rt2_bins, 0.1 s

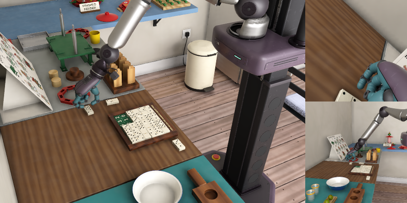R 617 -217 24, 0 0 -100, 100 7 0, 16, tips 17 25 107, 17 69 107, 6 43 74, -10 40 66, -22 39 59. Base. Camera 910 896 869, -38 -72 -58, -89 45 3

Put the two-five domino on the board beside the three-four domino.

0 128 128 128 128 128 128 212 128 128 128 128 128 128 128 128 128 128 128 128 128 128 128 128 128 128
